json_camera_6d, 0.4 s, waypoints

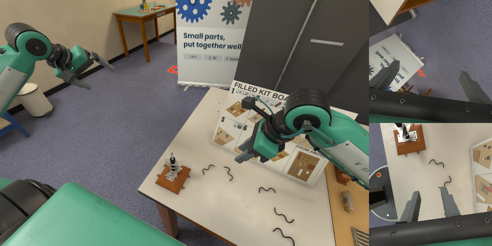R 169 90 475, -33 55 77, 46 -62 64, 37. L -317 -169 591, 32 15 93, -83 51 21, 110. Base. Camera 1385, 0 -72 -70
{"right": {"position": [0.169, 0.090, 0.475], "rotation": [-0.824, -0.565, 0.045, 0.459, -0.618, 0.639], "gripper": 0.037}, "left": {"position": [-0.317, -0.169, 0.591], "rotation": [0.446, 0.846, -0.293, -0.834, 0.511, 0.207], "gripper": 0.110}, "base": [0.000, 0.000, 0.000]}

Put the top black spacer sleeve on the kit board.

{"right": {"position": [0.009, 0.067, 0.500], "rotation": [-0.860, -0.369, -0.353, -0.004, -0.687, 0.727], "gripper": 0.037}, "left": {"position": [-0.317, -0.169, 0.592], "rotation": [0.446, 0.846, -0.293, -0.834, 0.512, 0.208], "gripper": 0.110}, "base": [0.000, 0.000, 0.000]}
